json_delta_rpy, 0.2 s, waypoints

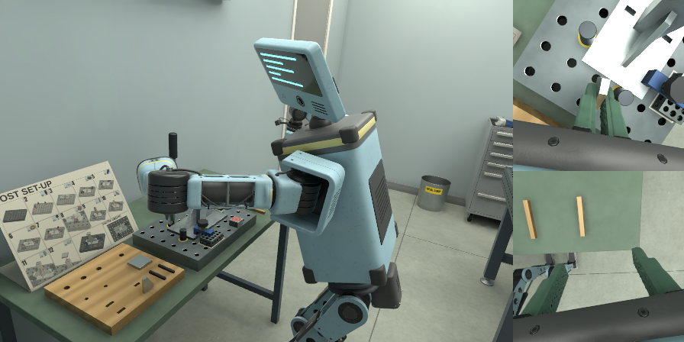R 343 -434 205, 14 2 -99, 13 -99 0, 79. L 527 191 101, 11 -36 -93, -95 -32 1, 7. Base. Camera -217 1086 719, 40 -85 -35, -89 -45 6

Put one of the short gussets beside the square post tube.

{"right": {"position": {"x": 0.0, "y": -0.1, "z": -0.3}}, "left": {"position": {"x": 4.8, "y": -26.2, "z": 2.5}, "rotation": {"roll": -0.2, "pitch": -0.2, "yaw": -16.2}, "grip": 0.00}}
